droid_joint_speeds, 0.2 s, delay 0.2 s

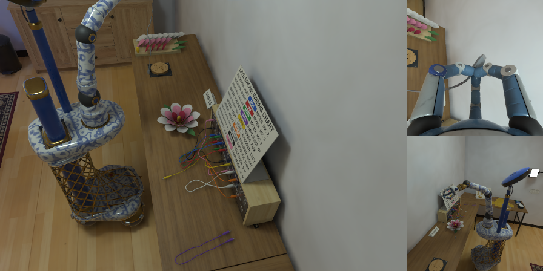R joints -22 6 2 64 6 41 54, 598 258 713, 82 44 -37, 57 -68 46, 1, tips 0 -10 133, 5 2 131, -8 6 134. Torso joints 590. Base. Camera -114 -1359 1430, 38 56 -74, 86 -52 5

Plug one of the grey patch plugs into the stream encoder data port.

[0.00, 0.00, 0.00, 0.00, 0.00, 0.00, 0.00, 1.00, 0.000, 0.000, 0.000, 0.000, 0.000, 0.000, 0.000, 0.000, 0.000, 0.000, 0.000, 0.000, 0.00]
